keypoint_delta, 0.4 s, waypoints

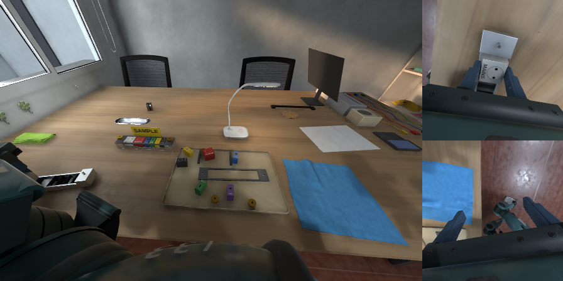R 494 251 36, 0 100 1, 21 1 -98, 110. L -675 422 295, 1 100 0, -15 1 99, 44. Base. Head 24 40. Camera 1227, 0 64 77, 100 0 0

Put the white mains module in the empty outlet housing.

R500500500500500500500500500 L500520500501499491499499509 E499500
